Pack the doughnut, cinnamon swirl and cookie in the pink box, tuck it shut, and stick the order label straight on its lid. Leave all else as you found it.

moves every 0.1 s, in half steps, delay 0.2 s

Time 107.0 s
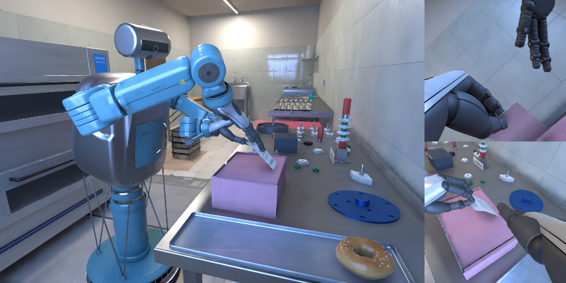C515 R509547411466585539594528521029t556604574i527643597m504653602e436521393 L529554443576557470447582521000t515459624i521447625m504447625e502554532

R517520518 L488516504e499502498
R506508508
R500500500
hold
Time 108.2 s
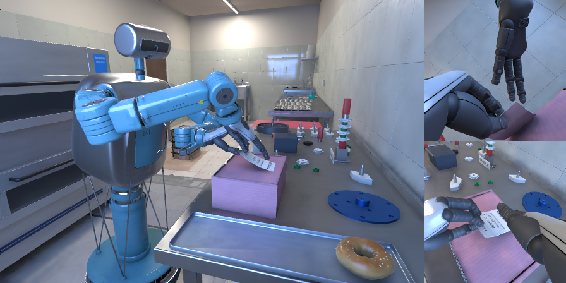C515 R515558431467586539594527520029t556604574i527643597m504653602e439527395 L524562445576557471447582521000t515459624i521447625m504447625e500556533

R501526515 L496516502
R499526503
R498524501 L500502500
R497522499
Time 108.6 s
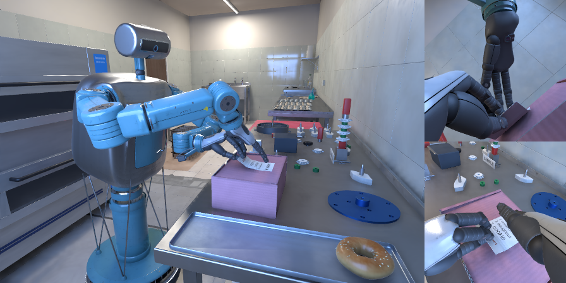C515 R516564436467586540594527520029t556604574i527643597m504653602e440529395 L523566445577557471447582521000t515459624i521447625m504447625e500558533

R496522497e494502497
R496516497
hold
R500510500m496498503
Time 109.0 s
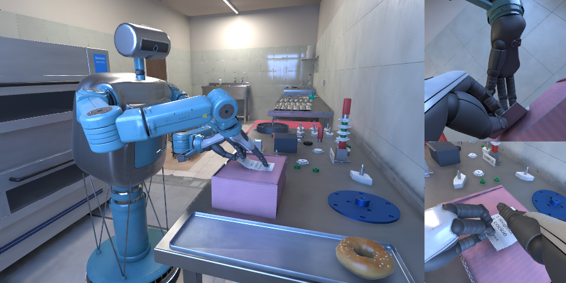C515 R515567436469586540595525520030t556604574i527643597m507655600e438530394 L523566445577557471447582521000t515459624i521447625m504447625e500558533

hold
Rm495497504
Rm494498503 Lt499497499i500502499m500501500
Rm493498502 Lt499500500i500501500m500501500
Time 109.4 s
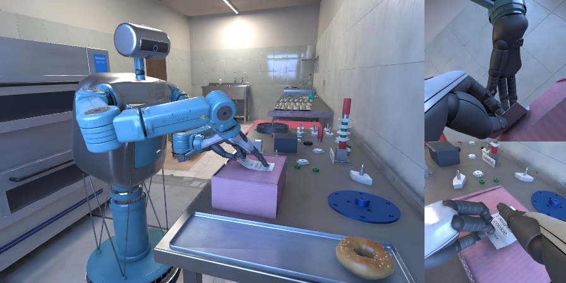C515 R515568436470587540595524520030t556604574i527643597m508655600e438530394 L523566445577557471447582521000t515459624i521447625m504447625e500558533

Rm493499501 Lt500501500i500499500m500499500
Rm493497503 Lt500502500i500498500m500498500
Lt500502500i500497500m500497500
Rm493497503 Lt500503500i500496500m500496500
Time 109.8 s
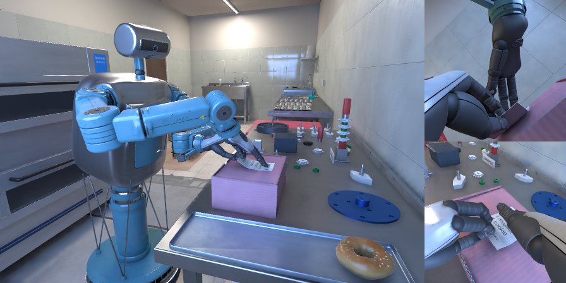C515 R515567436470587540595523520030t556604574i527643597m506654602e438530394 L523566445577557471447582521000t515460624i521446625m504446626e500558533

Rm493498502 Lt500508500i500494500m500493500
Rm493499500 Lt500509500
Rm492499500 Lt500509500i500496501
Rm492499499 Lt500506500
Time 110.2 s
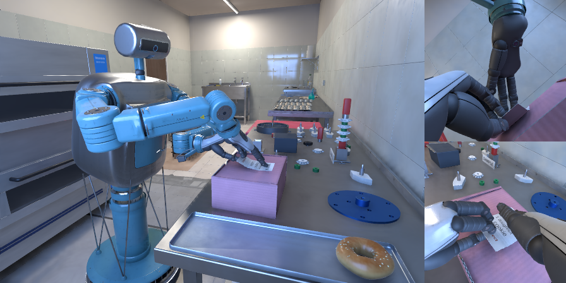C515 R515567436470587540595523521029t556604574i527643597m506653603e438530394 L523566445577557471447582521009t515465624i521441625m504440625e500558533

Rm492499499 Lt499504500
Rm492499499
Rm493500497 Lt499499500
Rm493501496 Lt500497500
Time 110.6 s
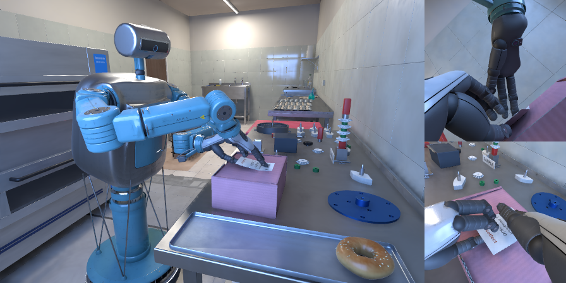C515 R515567436470587540595523521029t556604574i527643597m505653603e438530394 L523566445577557471447582521019t515472624i521438626m504438626e500558533

Rm493501496 Lt500496500
Rm493499497
Rm493496501
Rm493498501 L502502499
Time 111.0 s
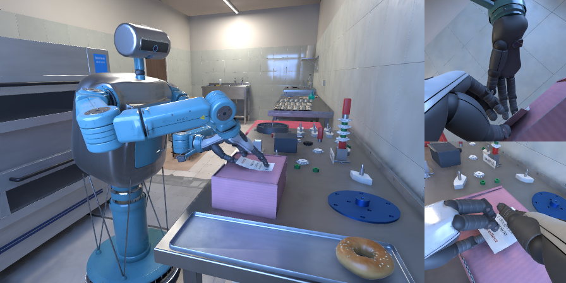C515 R515568436470587540595524521031t556604574i527643597m504655598e438531394 L523566445577557471447582521016t515469624i521438626m504438626e500558533

Rm493498503
Rm493498504 L502502499
Rm493497505
hold
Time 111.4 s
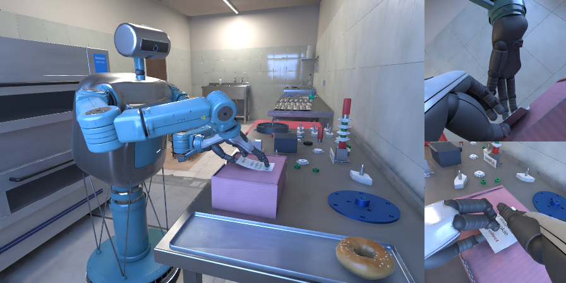C515 R515568437469586540595524521031t556604574i527643597m504655596e438530394 L523566445577557471447582521015t515468624i521438626m504438626e500558533

Rm494497505
Rm494496505 L500500500
Rm494496505 L496498502
Rm494496506 L493496504
Rm494495506 L486496508
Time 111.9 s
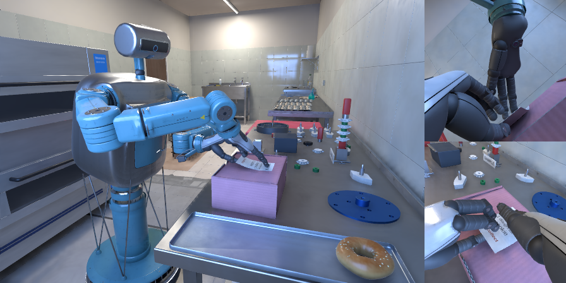C515 R515567436470587540595524521030t556604574i527643597m504655599e438530394 L522566446577557471447582521015t515468624i521438626m504438626e500558533

L480494513
Rm494495505 L484492525e500518518
Rm494495506 L496490539501502502500e512518535
L526492554505512509500e538506571
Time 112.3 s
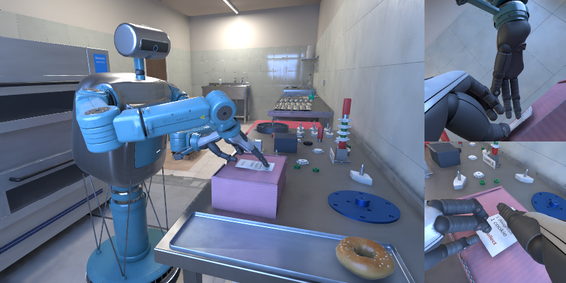C515 R515567436470587540595523521030t556604574i527643597m504655600e438530394 L519564449576557470447582521015t515468624i521438626m504438626e500560535

Rm494494506 L552496563509522518500e556490601
R504506503m494496504 L554508555511528521500e553486608
R508504507 L539520538510528519500e535486590
R513504511500500509500m495495505 L521524518507518512500
